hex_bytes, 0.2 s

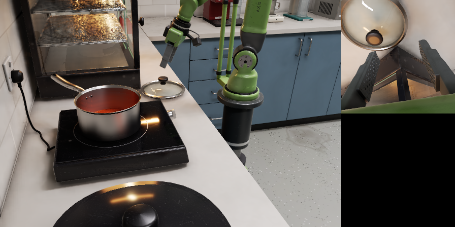R -13 380 1105, -34 94 8, -29 -3 -96, 64. Camera 520, 0 47 88, 100 -1 0

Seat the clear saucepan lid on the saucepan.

8086738D885580B894619
